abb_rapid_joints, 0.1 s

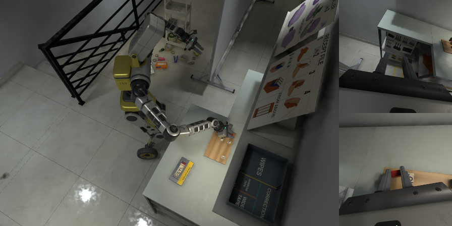R joints 73 52 -92 78 -138 40 59, 640 -355 63, 71 -9 -70, -13 -99 0, 25. L joints 52 85 -52 130 -119 43 34, 470 268 231, 76 -31 -57, -37 -93 0, 36. Torso joints 404. Base. Camera 261 -1016 1439, -2 52 -85, 100 -1 -3
T_ROB_R: MoveAbsJ [72.6,52.1,-92.0,78.3,-137.6,39.6,58.9], vmax, fine, tool0;
T_ROB_R: g_MoveTo 24.7;
T_ROB_L: MoveAbsJ [51.8,84.9,-51.8,130.1,-119.4,42.6,33.7], vmax, fine, tool0;
T_ROB_L: g_MoveTo 35.9;
Set_torso [404.1];
Set_base [0.0,0.0,0.0];

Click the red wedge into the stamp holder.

T_ROB_R: MoveAbsJ [75.1,59.9,-92.1,85.8,-131.7,38.3,50.8], vmax, fine, tool0;
T_ROB_R: g_MoveTo 0.0;
T_ROB_L: MoveAbsJ [51.8,84.9,-51.8,130.1,-119.5,42.7,33.7], vmax, fine, tool0;
